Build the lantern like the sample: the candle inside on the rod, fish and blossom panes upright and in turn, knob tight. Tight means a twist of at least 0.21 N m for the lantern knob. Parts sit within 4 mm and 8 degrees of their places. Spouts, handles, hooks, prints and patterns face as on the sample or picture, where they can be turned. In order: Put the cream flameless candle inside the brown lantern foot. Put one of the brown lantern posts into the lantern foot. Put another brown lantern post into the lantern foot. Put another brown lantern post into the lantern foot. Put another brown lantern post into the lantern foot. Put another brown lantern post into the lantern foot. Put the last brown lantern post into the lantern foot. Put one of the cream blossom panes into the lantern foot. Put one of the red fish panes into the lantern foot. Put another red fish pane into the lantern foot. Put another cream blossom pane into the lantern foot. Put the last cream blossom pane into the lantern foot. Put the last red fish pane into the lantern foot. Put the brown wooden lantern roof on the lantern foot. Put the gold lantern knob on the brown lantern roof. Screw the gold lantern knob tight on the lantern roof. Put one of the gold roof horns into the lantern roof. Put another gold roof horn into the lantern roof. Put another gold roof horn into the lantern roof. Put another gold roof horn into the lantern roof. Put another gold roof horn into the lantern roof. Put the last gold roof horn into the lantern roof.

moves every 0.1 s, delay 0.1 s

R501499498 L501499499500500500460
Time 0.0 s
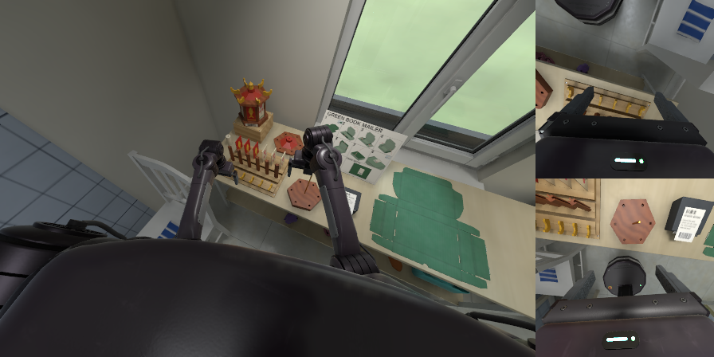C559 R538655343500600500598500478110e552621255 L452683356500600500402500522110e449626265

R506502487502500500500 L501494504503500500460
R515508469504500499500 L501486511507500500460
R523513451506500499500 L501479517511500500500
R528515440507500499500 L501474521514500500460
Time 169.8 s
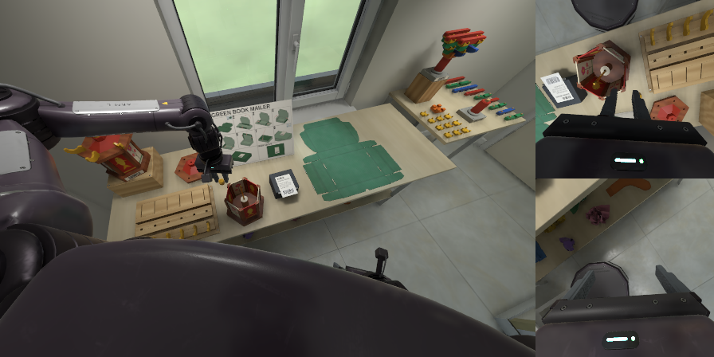C559 R575677263507594533597500478110e551594163 L459649337500600499400500506026e398553306

R500517499e500518501 L500516499e500517500
R500522499e501523501 L500522499e501522500
R500522499e501523501 L501522499e501522501
R501519499e500522500 L501519499e500521500
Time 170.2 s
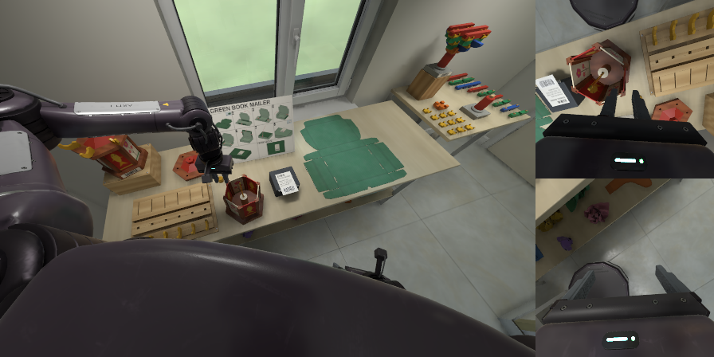C559 R575678263507594533597500478110e551595163 L459650337500600499400500506026e398553306

R501513499e499516500 L501512499e500516500
R500505499
hold
L500500499
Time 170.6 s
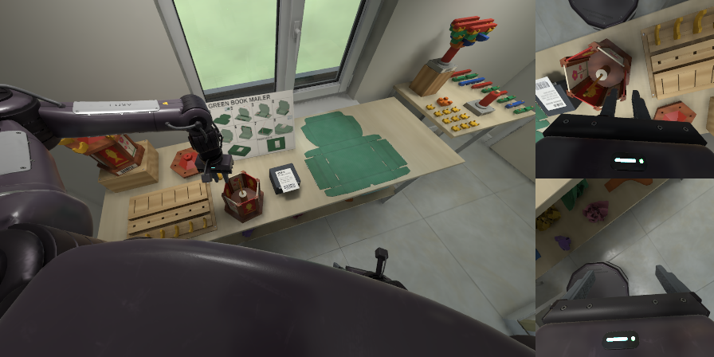C559 R575677263507594533597500478110e551595163 L459649337500600499400500506026e398553306

hold
hold
L500490499500500500540
L500482499
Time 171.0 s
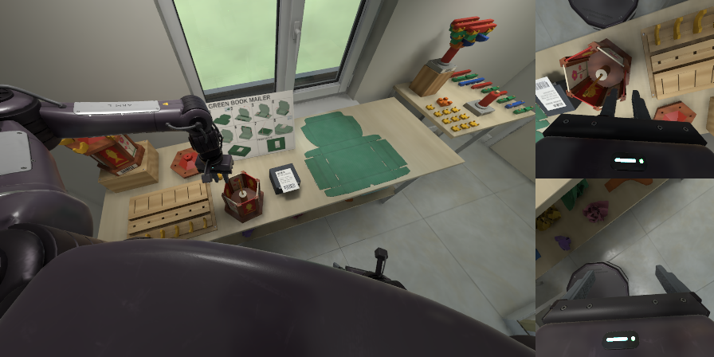C559 R575678263507594533597500478110e551595163 L459649336500600499400500506026e398553306

L499483501501500500500
L495490503
L488498511503500500500
L479506521505501500500
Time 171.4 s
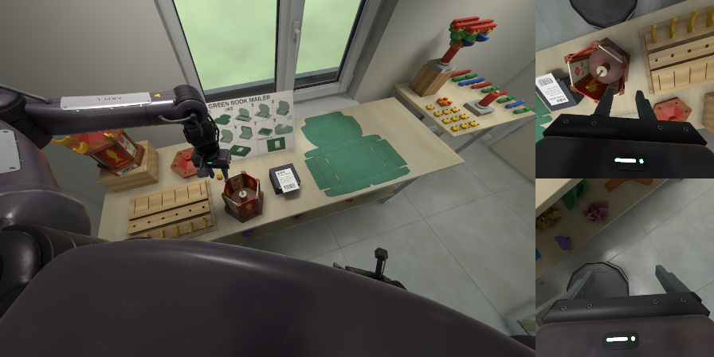C559 R575678263507594533597500478110e551595163 L458643338500600500400500506040e397551305

L469513529506501500500
L463517535508501499500
L460519538509501499500
L460520539509501500500e494504493
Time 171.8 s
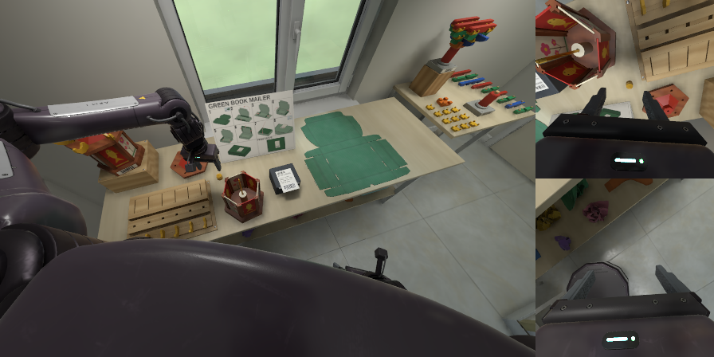C559 R575678263507594533597500478110e551595163 L443649352501599510400501507066e392553300

L461521539509501500500e497504496
L461521539509501499500e498506497
L461522538509501499500e501507501
L461521539509501500500
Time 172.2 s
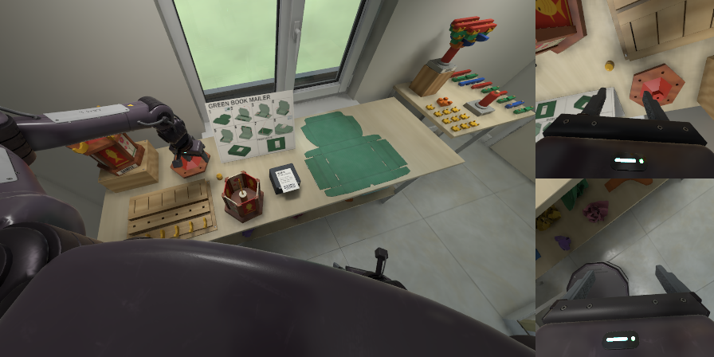C559 R575677263507594533597500478110e551595163 L426659370502597523400501509066e390556298

L462522539509501500500
L463522538509501499500
L466522535508502499500
L470521530507501499500
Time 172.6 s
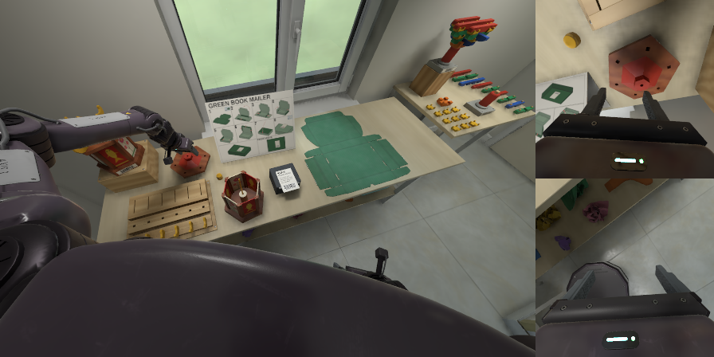C559 R575677263507594533597500478110e551594163 L408669387504594534401500510066e393560301

L480518521506501500500
L489513512504500500500
L497506505
L500501501
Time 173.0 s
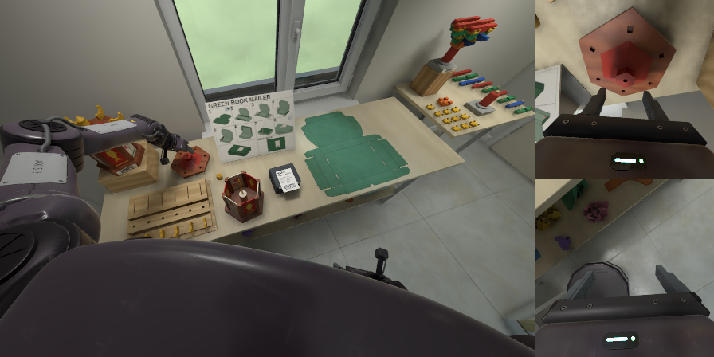C559 R576677263507594533597500478110e551594163 L400676395504591540401500511066e399568305

hold
hold
hold
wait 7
L501508498500501500500
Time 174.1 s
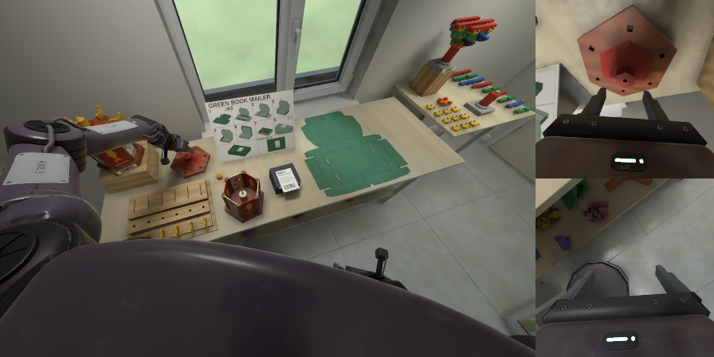C559 R575677263507594533597500478110e551594163 L400677395505591541401500511066e400568305

L502518498
L502520498
L501516499
L500509499
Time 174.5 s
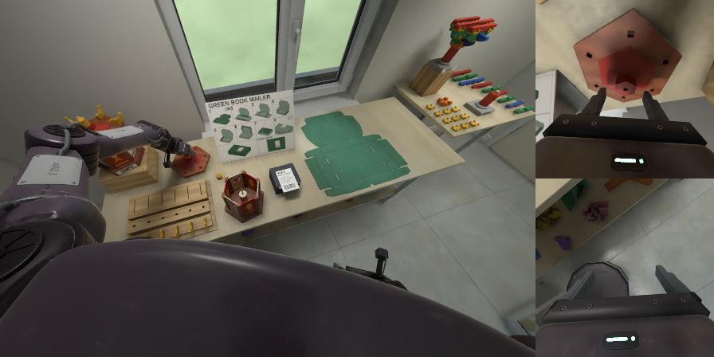C559 R575677263507594533597500478110e551594163 L400683395505591540401500512066e403573307

hold
hold
hold
hold
hold
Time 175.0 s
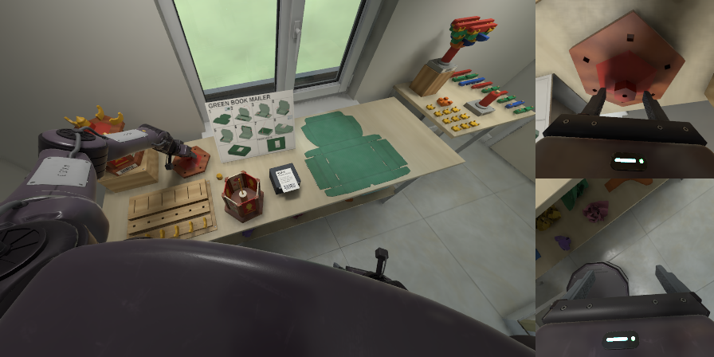C559 R575677263507594533597500478110e551594163 L400686395505591541401500512066e405575307

L501499499500500500460
L501499499500500500460
L501499498500500500460
hold
L500498499500500500460
L500498499500500500460
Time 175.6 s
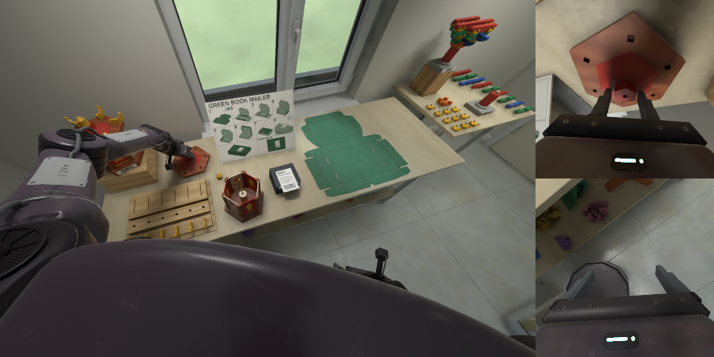C559 R575677263507594533597500478110e551594163 L400686395505591540401500512039e405575307

L501498499500500500464
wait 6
L501497499
hold
hold
L501486499e496489501
L502473498
